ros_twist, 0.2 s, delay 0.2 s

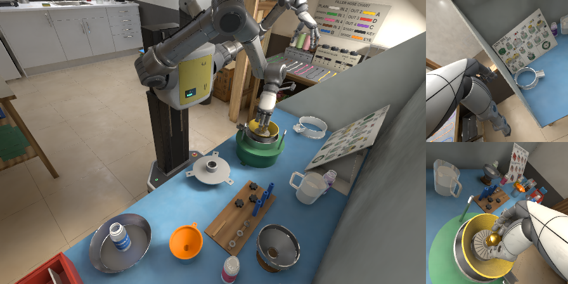R 510 56 949, 0 0 -100, 34 -94 0, 34, tips 14 26 134, 26 76 135, 7 75 136, -11 43 71. L 386 555 1196, 0 0 -100, -100 0 0, 104, tips 9 10 133, 25 -112 135, 7 -113 135, -11 -113 131. Base. Camera 812 -668 1464, -48 59 -65, 74 67 7

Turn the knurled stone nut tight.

right_twist: {linear: {x: 0.006, y: -0.002, z: 0.000}, angular: {x: 0.00, y: 0.00, z: 0.64}}
right_gripper: {position: 0.034}
right_thumb: {thumb_x: 0.000, thumb_y: 0.000, thumb_z: 0.000}
right_index: {index_x: 0.000, index_y: 0.000, index_z: 0.000}
right_middle: {middle_x: 0.000, middle_y: 0.000, middle_z: 0.000}
right_ring: {ring_x: 0.000, ring_y: 0.000, ring_z: 0.000}
left_twist: {linear: {x: 0.000, y: 0.000, z: 0.000}, angular: {x: 0.00, y: 0.00, z: 0.00}}
left_gripper: {position: 0.104}
left_thumb: {thumb_x: 0.000, thumb_y: 0.000, thumb_z: 0.000}
left_index: {index_x: 0.000, index_y: 0.000, index_z: 0.000}
left_middle: {middle_x: 0.000, middle_y: 0.000, middle_z: 0.000}
left_ring: {ring_x: 0.000, ring_y: 0.000, ring_z: 0.000}
cmd_vel: {linear: {x: 0.000, y: 0.000}, angular: {z: 0.00}}
